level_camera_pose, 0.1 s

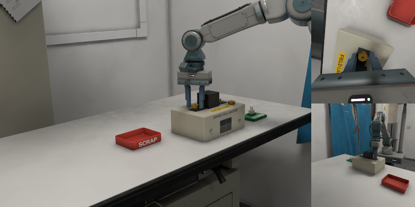R 126 318 1251, 0 100 0, -91 0 41, 35. Camera 431, -1 24 97, 100 4 0
R532580563500600500409500541035

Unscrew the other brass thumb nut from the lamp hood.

R531580563501600501443500582035
